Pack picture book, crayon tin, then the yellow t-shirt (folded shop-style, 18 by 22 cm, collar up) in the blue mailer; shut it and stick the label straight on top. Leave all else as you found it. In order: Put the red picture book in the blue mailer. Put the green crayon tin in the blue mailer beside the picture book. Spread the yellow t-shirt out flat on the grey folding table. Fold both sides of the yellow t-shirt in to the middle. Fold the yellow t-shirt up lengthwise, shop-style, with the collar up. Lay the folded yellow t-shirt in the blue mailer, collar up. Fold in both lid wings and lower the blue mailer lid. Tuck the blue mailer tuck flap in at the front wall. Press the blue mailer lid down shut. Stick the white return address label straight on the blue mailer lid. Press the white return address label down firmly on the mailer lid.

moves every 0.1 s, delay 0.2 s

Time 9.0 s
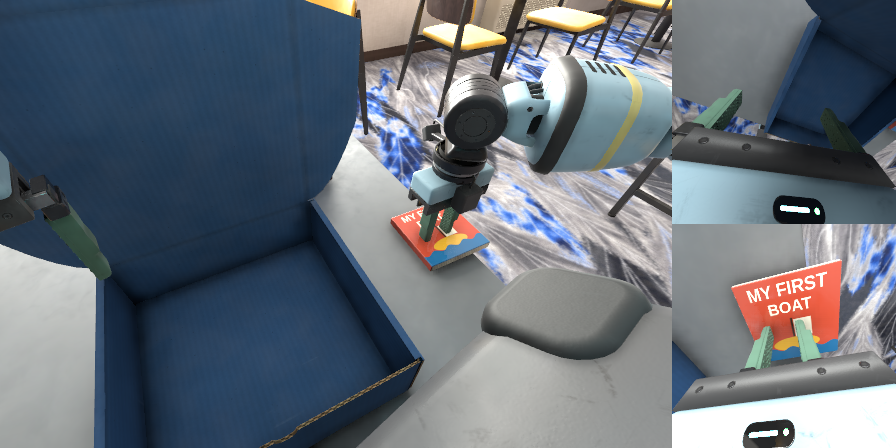C546 R542609347500600500590500543032e614548321 L437563287501600501580499560110e392522225 E463546

R502502501
hold
hold
R502494501499500502503
R503486501498500504504
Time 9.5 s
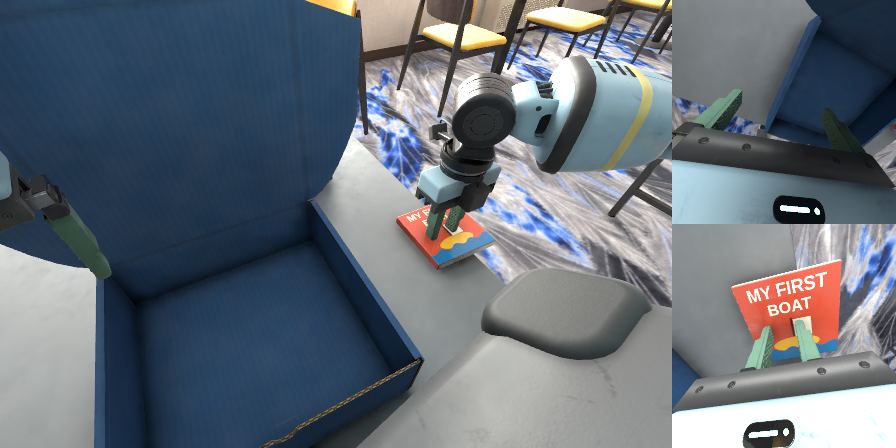C546 R544609348499600500590501544032e616548319 L437563287501600501580499560110e392522225 E463546

R504485502496500508500
R505490502495499510500
R507494503494499512500
R509496505493500514504
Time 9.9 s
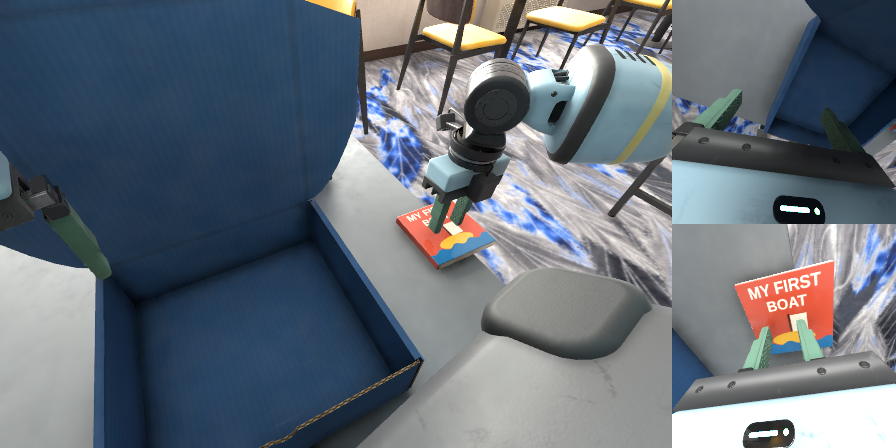C546 R545604348493600497590508544036e619548317 L437563287501600501580499560110e392521225 E463546

R511496506492500514500
R511496506493500514500
R512496506493500514500
R512496506493500514505e508504489 Le500499500
